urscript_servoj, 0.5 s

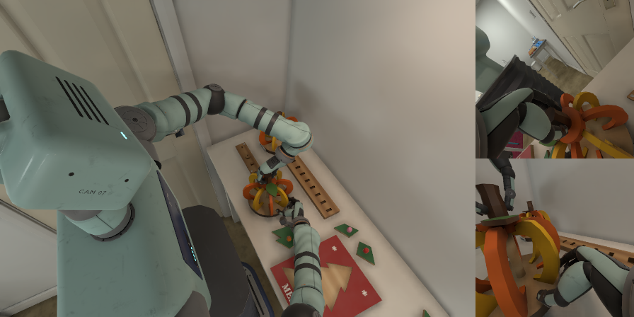R joints 38 7 -72 50 134 -17 -25, 388 132 30, -34 72 -61, 90 44 1, 27, tips 14 12 104, 13 67 105, 6 37 62. L joints 55 43 -70 85 142 -124 -85, 359 195 157, 0 0 -100, 100 1 0, 21, tips 12 -23 104, 20 -57 106, 5 -56 105. Torso joints 416. Base. Camera 132 -233 936, 17 57 -80, 91 -41 -10
servoj([0.6663, 0.1257, -1.2507, 0.8782, 2.3450, -0.2959, -0.4410]) # right
rq_move(169) # right
set_thumb([0.014, 0.012, 0.104]) # right
set_index([0.013, 0.067, 0.105]) # right
set_middle([0.006, 0.037, 0.062]) # right
servoj([0.9657, 0.7526, -1.2176, 1.4860, 2.4704, -2.1573, -1.4859]) # left
rq_move(189) # left
set_thumb([0.012, -0.023, 0.104]) # left
set_index([0.020, -0.057, 0.106]) # left
set_middle([0.005, -0.056, 0.105]) # left
set_torso([0.416])
set_base([0.000, 0.000, 0.0000])

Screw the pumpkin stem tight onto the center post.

servoj([0.6632, 0.1169, -1.2483, 0.8584, 2.3441, -0.3043, -0.4479]) # right
rq_move(217) # right
set_thumb([0.006, 0.015, 0.104]) # right
set_index([0.011, 0.063, 0.105]) # right
set_middle([0.006, 0.037, 0.061]) # right
servoj([0.8432, 0.8744, -1.0925, 1.5538, 2.3860, -1.8070, -1.2571]) # left
rq_move(164) # left
set_thumb([0.013, -0.019, 0.104]) # left
set_index([0.020, -0.062, 0.106]) # left
set_middle([0.005, -0.060, 0.105]) # left
